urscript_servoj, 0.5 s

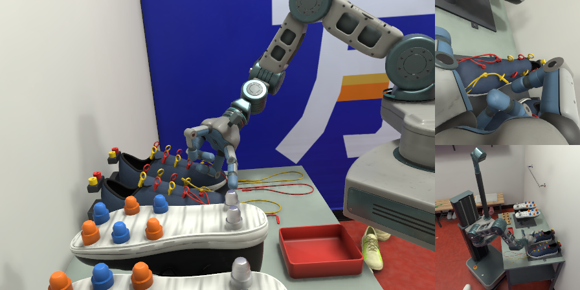R joints 48 -71 50 107 -54 -6 25, 474 300 111, -1 87 -50, 99 7 9, 82, tips 0 -124 137, 21 0 124, 0 -23 98, -21 0 124. Torso joints 571. Base. Camera -122 708 433, 72 -60 -34, -66 -75 -7
servoj([0.8319, -1.2392, 0.8747, 1.8621, -0.9349, -0.1084, 0.4442])
rq_move(125)
set_thumb([0.000, -0.124, 0.137])
set_index([0.021, 0.000, 0.124])
set_middle([0.000, -0.023, 0.098])
set_ring([-0.021, 0.000, 0.124])
set_torso([0.571])
set_base([0.000, 0.000, 0.0000])

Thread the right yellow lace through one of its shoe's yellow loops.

servoj([0.7699, -1.2126, 0.9924, 1.7788, -0.9552, -0.1651, 0.4160])
set_thumb([0.000, -0.126, 0.136])
set_ring([-0.021, 0.000, 0.125])
set_base([0.000, 0.000, 0.0002])
